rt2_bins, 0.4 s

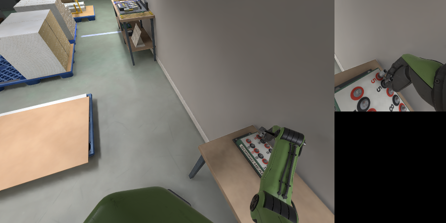R 661 -254 96, 4 -2 -100, 97 -22 4, 6, tips 14 35 124, 23 55 124, 5 56 124, -10 43 56. Base. Head 32 53. Camera 111 41 749, 51 32 -80, 53 -85 0

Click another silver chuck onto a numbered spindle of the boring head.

0 129 128 132 128 128 128 255 128 130 128 128 128 128 128 128 128 128 128 128 128 128 128 128 128
